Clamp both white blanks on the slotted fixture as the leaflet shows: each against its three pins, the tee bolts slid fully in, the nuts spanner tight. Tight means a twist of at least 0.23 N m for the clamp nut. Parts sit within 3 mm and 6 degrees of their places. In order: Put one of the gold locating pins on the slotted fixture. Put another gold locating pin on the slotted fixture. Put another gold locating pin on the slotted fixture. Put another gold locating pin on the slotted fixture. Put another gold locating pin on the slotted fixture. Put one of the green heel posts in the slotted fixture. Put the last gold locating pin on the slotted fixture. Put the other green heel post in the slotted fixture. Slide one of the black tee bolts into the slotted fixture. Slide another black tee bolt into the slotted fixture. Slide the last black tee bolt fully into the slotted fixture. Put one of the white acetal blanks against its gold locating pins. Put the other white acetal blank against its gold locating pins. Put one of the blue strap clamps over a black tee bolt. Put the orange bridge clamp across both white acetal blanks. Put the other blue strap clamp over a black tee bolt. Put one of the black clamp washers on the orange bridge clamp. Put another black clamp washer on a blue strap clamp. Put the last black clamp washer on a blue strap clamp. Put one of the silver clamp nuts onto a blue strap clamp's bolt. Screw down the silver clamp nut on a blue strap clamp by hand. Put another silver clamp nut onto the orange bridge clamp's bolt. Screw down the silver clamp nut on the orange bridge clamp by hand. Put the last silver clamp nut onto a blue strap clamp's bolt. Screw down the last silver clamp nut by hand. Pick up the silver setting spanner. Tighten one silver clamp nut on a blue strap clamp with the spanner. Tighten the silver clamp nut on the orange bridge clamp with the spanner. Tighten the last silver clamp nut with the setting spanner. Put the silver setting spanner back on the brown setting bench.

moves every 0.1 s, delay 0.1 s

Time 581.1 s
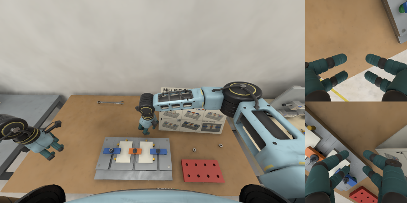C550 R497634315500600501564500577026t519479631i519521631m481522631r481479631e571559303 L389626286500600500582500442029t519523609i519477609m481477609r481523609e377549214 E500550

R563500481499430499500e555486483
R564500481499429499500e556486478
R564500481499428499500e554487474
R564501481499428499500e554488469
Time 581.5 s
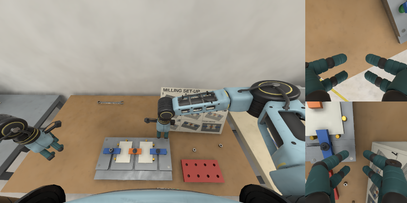C550 R516634310500600501496499600026t519479631i519521631m481522631r481479631e588555298 L389626286500600500582500442029t519523609i519477609m481477609r481523609e377549214 E500550

R564503481499429499500e552489465
R563506481499429499500e549492461
R563509482499429499500e547494457
R561515482500428500500
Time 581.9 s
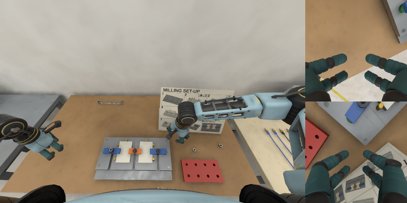C550 R536635304500600500428500569026t519479631i519521631m481522631r481479631e605551288 L389626287500600500582500442029t519523609i519477609m481477609r481523609e377549214 E500550

R558522483500429500500e539507451
R551531484500430499500e531516456
R543538487500433499500e521521465
R531539490500441499500e511521478
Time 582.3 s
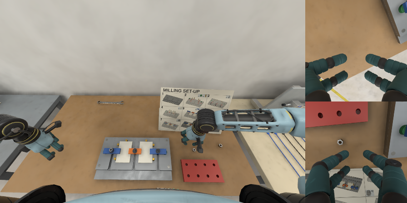C550 R553641300499600500400499500026t519479631i519521631m481522631r481479631e618553273 L389626287500600500582500442029t519523609i519477609m481477609r481523609e377549214 E500550

R520537494500452499500
R510529496500469499500
R504521498
hold
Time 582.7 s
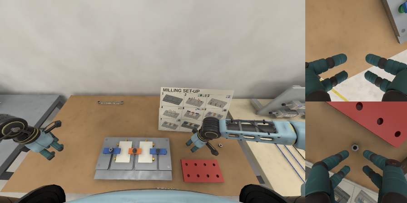C550 R561652297500600499416499446026t519479631i519521631m481522631r481479631e620558268 L389625287500600500582500442029t519523609i519477609m481477609r481523609e377549214 E500550

hold
hold
R501500499
hold
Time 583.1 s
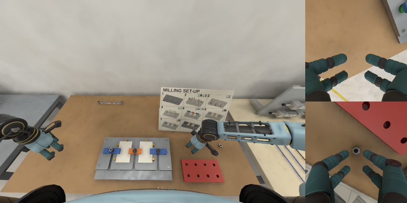C550 R561655297500600500419500442026t519479631i519521631m481522631r481479631e619559269 L389625287500600500582500442029t519523609i519477609m481477609r481523609e377549214 E500550

hold
R499507500500498500500
R498514501501496500500
R498520501
R499520500
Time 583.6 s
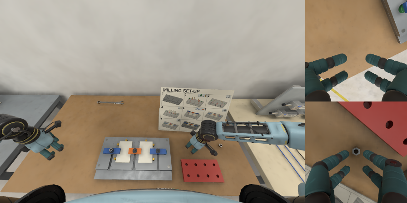C550 R561658298500600500420500440026t519479631i519521631m481522631r481479631e619560270 L389625287500600500582500442029t519523609i519477609m481477609r481523609e377549214 E500550

R500514499
R500508499
hold
hold
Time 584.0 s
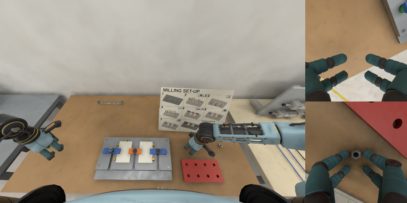C550 R561662297500600500421500439026t519479631i519521631m481522631r481479631e617562272 L389625287500600500582500442029t519523609i519477609m481477609r481523609e377549214 E500550

hold
hold
Rt500505500i500496500m500496500r500505500
hold
Rt500505500i500495500m500496500r500505500
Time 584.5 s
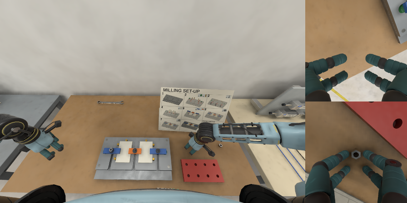C550 R561662298500600500421500439025t519479631i519521631m481521631r481479631e617562272 L389626287500600500582500442029t519523609i519477609m481477609r481523609e377549214 E500550

Rt500505500i500495500m500496500r500505500
Rt500505500m500496500r500504500
Ri500496500m500496500
Rt500503499i500497499m500498499r500503499
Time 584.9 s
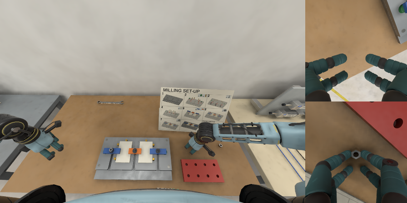C550 R561662298501600501421501439015t519484632i519516631m481515631r481486631e617562272 L389626287500600500582500442029t519523609i519477609m481477609r481523609e377549214 E500550

Rt500505498i500492497m500494498r500507497
Rt500509496i500488495m500490496r500511495
Ri500488495m500490496r500510496
R501500499i500487495r500507497
R501499499
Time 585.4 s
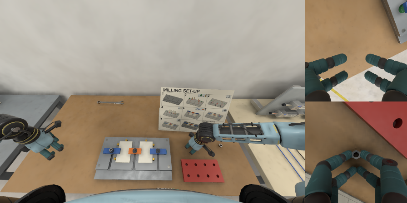C550 R561662298500600500421500439012t519486631i519514630m481508628r481494628e617562272 L389626287500600500582500442029t519523609i519477609m481477609r481523609e377549214 E500550

R501495499
R500490499
R499481499500496500500
R497473499500489500500
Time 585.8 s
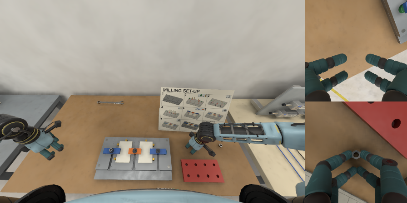C550 R561661298500600500421500439011t519486630i519514630m481507628r481495628e618562272 L389625287500600500582500442029t519523609i519477609m481477609r481523609e377549214 E500550

R492465498500481500500
R484459497500473500500
R471458495499467500500
R457460493499462500500e481485530
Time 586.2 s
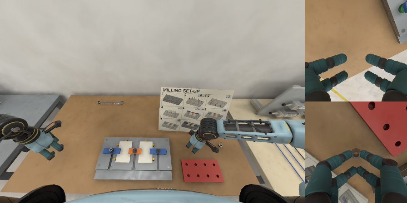C550 R558650297500600501434501425011t519486630i519514630m481507628r481495628e619558270 L389625287500600500582500442029t519523609i519477609m481477609r481523609e377549214 E500550

R445466491499458500500
R437473490500456500500
R433480489500455500500
R430486488500455500500
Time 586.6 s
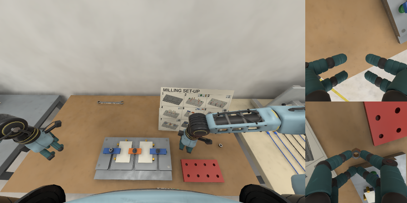C550 R541640295500600500473500404011t519486630i519514630m481507628r481495628e612554281 L389625287500600500582500442029t519523609i519477609m481477609r481523609e377549214 E500550

R429491488500455501500
R429495488500455501500
R428497488500456501500
R428498488500456501500e424503527
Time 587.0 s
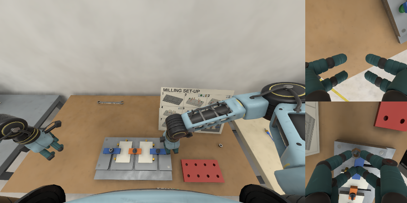C550 R522637292501600500515500401011t519486630i519514630m481507628r481495628e593554296 L389625287500600500582500442029t519523609i519477609m481477609r481523609e377549214 E500550

R428499488500456501500e425503520
R429500488500456501500e427503513
R433500489500458501500
R438499490500461502500
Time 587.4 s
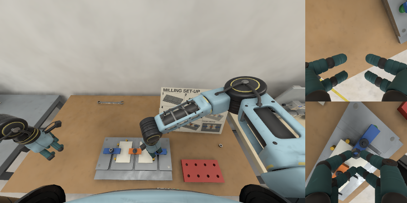C550 R500637289501600500559499419011t519486630i519514630m481507628r481495628e569555304 L389626287500600500582500442029t519523609i519477609m481477609r481523609e377549214 E500550

R445499491500465502500
R453499492500470502500
R465503494500478501500
R479508497500487501500
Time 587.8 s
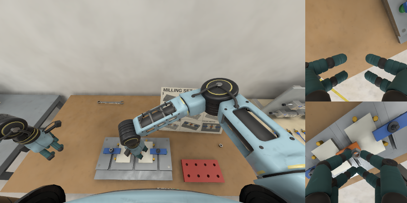C550 R480636286501600500588499452011t519486630i519514630m481507628r481495628e552557304 L389625287500600500582500442029t519523609i519477609m481477609r481523609e377549214 E500550

R491511499
hold
hold
hold
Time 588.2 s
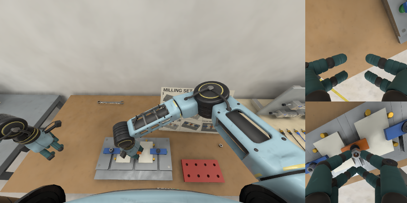C550 R476639286500600500591500459011t519486630i519514630m481507628r481495628e546559303 L389625287500600500582500442029t519523609i519477609m481477609r481523609e377549214 E500550

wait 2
R499502498
R497504497
R496504497
hold
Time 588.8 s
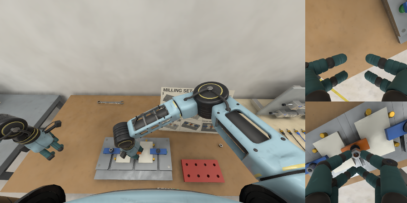C550 R476640285500600500591500459011t519486630i519514630m481507628r481495628e546560302 L389625287500600500582500442029t519523609i519477609m481477609r481523609e377549214 E500550

hold
hold
hold
R504500498500484500500
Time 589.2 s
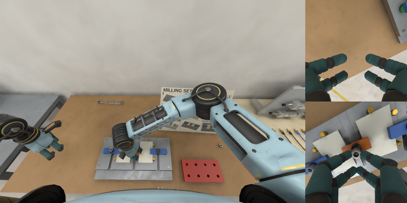C550 R475641285500600500591500459011t519486630i519514630m481507628r481495628e545560302 L389625287500600500582500442029t519523609i519477609m481477609r481523609e377549214 E500550

R506501498500471500500
R506502498500471500500
R505503498
R503504498
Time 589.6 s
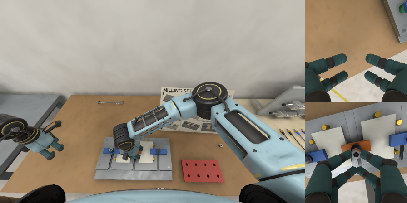C550 R476641285500600500598500479011t519486630i519514630m481507628r481495628e546560302 L389625287500600500582500442029t519523609i519477609m481477609r481523609e377549214 E500550

R502505498
R501507499
R501507499
hold
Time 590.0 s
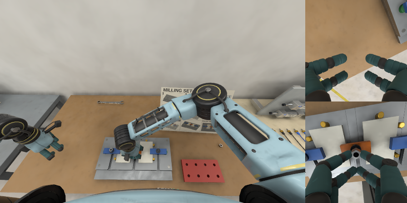C550 R476643285500600500599500486011t519486630i519514630m481507628r481495628e546560302 L389625287500600500582500442029t519523609i519477609m481477609r481523609e377549214 E500550

R501503499
hold
hold
hold
R497500500500524500500t500511496i500480491m500489495r500510495e496500499
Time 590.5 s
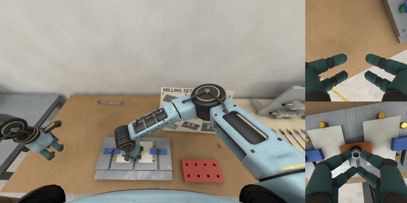C550 R476644285500600500599500486011t519486630i519514630m481507628r481495628e545561302 L389625287500600500582500442029t519523609i519477609m481477609r481523609e377549214 E500550

R494500502500548500500t500514495i500477489m500486493r500514493
R491500504500569500500t500514494i500477488
R491500507500577500500i500478489
R493500509501580500500m500488494r500512494
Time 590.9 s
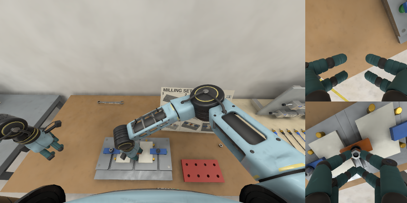C550 R474644285500600500587500450011t518486631i519513630m481507628r481496627e544562302 L389625287500600500582500442029t519523609i519477609m481477609r481523609e377549214 E500550

R496500510501581500500t500513495i500479490e501509498
R498500511501581500500e502509498
R501500512500582500500e504508499
R503500511500581500500t500512495i500480490m500489494r500511494
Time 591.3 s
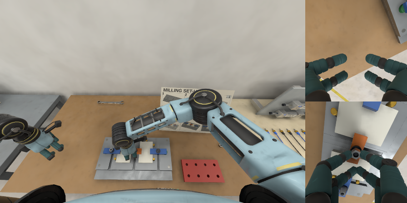C550 R472644288500600500519500402011t518486631i519513630m481507628r481496628e544566301 L389626287500600500582500442029t519523609i519477609m481477609r481523609e377549214 E500550

R506500511500581500500i500480491m500489495r500510495
R508500509500581500500i500481491m500490495
R510499508500582500500
R512500505501581500500e513511499
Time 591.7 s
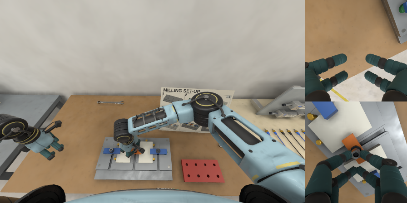C550 R473644292500600500446500416011t518486631i519513630m481507628r481496628e547569301 L389626287500600500582500442029t519523609i519477609m481477609r481523609e377549214 E500550

R513499503501581500500e514511499
R514500500501581500500e514511498
R514500498500581500500e515514497
R513500495500581500500e514515496
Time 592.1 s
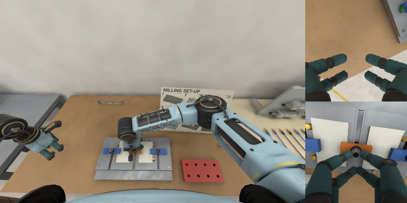C550 R477644294500600500400500499011t518486631i519514630m481507628r481496628e552573300 L389626287500600500582500442029t519523609i519477609m481477609r481523609e377549214 E500550

R512500492500581500500
R510500490500581500500
R508500489500581500500
R505499487500581500500e505522490
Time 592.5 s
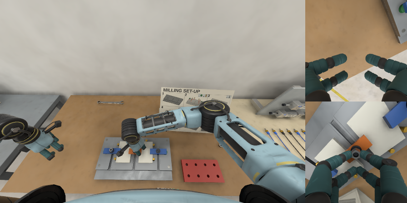C550 R480644292500600500434500576011t518486630i519514630m481507628r481496628e556578299 L389625287500600500582500442029t519523609i519477609m481477609r481523609e377549214 E500550

R503500487500582500500e503522489
R500500486500582500500e499523487
R498500487500577500500e497523486
R498500491500557500500
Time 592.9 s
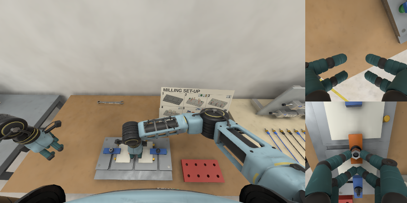C550 R481644288500600500516500599011t518486631i519514630m481507628r481496628e557585296 L389625287500600500582500442029t519523609i519477609m481477609r481523609e377549214 E500550

hold
R500499497
R500499499501505500500
hold
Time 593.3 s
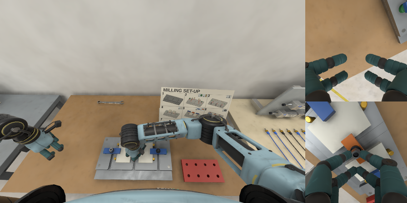C550 R480644286500600500561500580011t518486631i519514630m481507628r481496628e557589293 L389625287500600500582500442029t519523609i519477609m481477609r481523609e377549214 E500550

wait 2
Rt500509497i499485494m500492497r500507497
Rt500503499i500495498m500497499r500502499
Rt500499500i500501500m500501500r500499500
Rt500497500i500503500m500503500r500497500
Rt500495500i500504500m500505500r500496500
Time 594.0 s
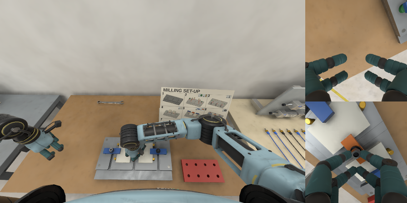C550 R480644286500600500562500579013t518485631i519515631m481508629r481494628e557589293 L389625287500600500582500442029t519523609i519477609m481477609r481523609e377549214 E500550

hold
Rt500498500m500504501r500494501
Rm500505501r500492502
R502500499500496500500i500501500m500506502r500492502
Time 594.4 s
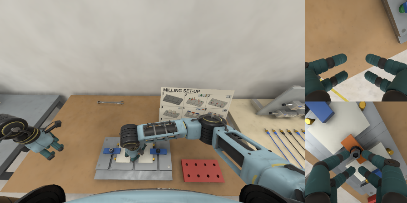C550 R480644286500600500562500579021t518481631i519518631m481512629r481490628e557589293 L389625287500600500582500442029t519523609i519477609m481477609r481523609e377549214 E500550

R503500502500476500500m500506502r500493502
R505500506500452500500t500499500i500501500
R504499510500433500500r500497501e501478513
R503499511500423500500e500474514
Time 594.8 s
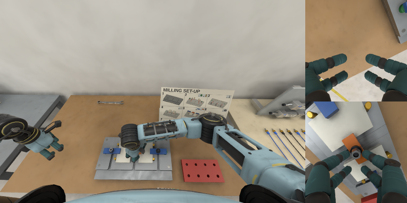C550 R481644287500600500552500585022t518481631i519519631m481518631r481483630e557588294 L389625287500600500582500442029t519523609i519477609m481477609r481523609e377549214 E500550

R500499512500420500500m500501500e497474513
R498499511500418500500r500499500e494477511
R495499510500418500500e491478510
R493499509500418500500e489480508
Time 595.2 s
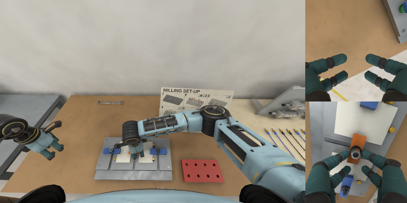C550 R481645291500600501465499594023t518480631i519520631m481519631r481481631e557580298 L389626287500600500582500442029t519523609i519477609m481477609r481523609e377549214 E500550

R491500507500418500500e486482506
R489499505499418500500e485482505
R489499502500418500500
R488499499500418500500
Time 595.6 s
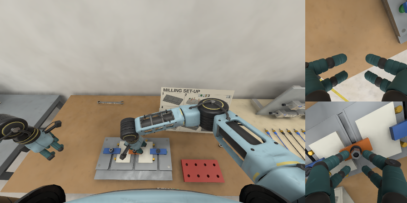C550 R478645293500600500405500532023t518480631i519520631m481520631r481480631e553574300 L389626287500600500582500442029t519523609i519477609m481477609r481523609e377549214 E500550

R489499496500419500500
R489499494500419500500
R491500491500418500500e485489500
R493500489500418500500e485488500
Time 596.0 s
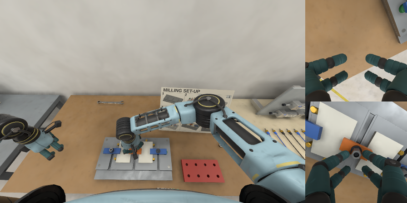C550 R474644293500600500415500448023t518480631i519520631m481520631r481480631e548570301 L389625287500600500582500442029t519523609i519477609m481477609r481523609e377549214 E500550

R496499488500418501500e488487501
R498499486500418501500
R501499486500418500500
R503499486500418500500
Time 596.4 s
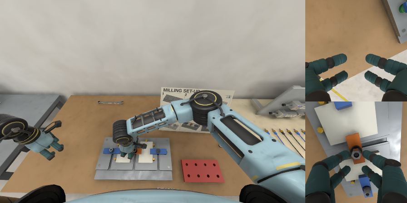C550 R472644290500600500486500401023t518480631i519520631m481520631r481480631e545566301 L389626287500600500582500442029t519523609i519477609m481477609r481523609e377549214 E500550

R506499488500419500500
R509500489500419500500e499488502
R511500491500419500500e502486503
R512500493500422500500e503486503
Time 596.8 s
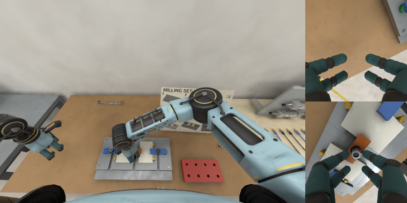C550 R473644286500600500567500426023t518480631i519520631m481520631r481480631e544564301 L389625287500600500582500442029t519523609i519477609m481477609r481523609e377549214 E500550

R509500495500442500500
R506499497
hold
hold
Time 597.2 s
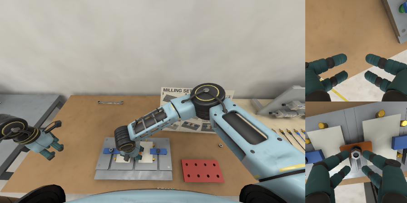C550 R476645284500600500599500486023t518480631i519520631m481520631r481480631e545560302 L389626287500600500582500442029t519523609i519477609m481477609r481523609e377549214 E500550

hold
hold
Rt500504500i500496500m500495500r500505500
hold
Rt500504500i500496500r500505500
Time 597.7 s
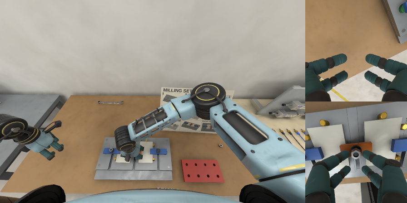C550 R476644284500600500599500489023t518480631i519520631m481520631r481480631e545560302 L389626287500600500582500442029t519523609i519477609m481477609r481523609e377549214 E500550

Rt500505500i500496500m500496500r500504500
Rt500501499i500498499m500497499r500503499
Rt500507497i500489495m500488495r500511495
Rt500513495i500479491m500480491r500520491
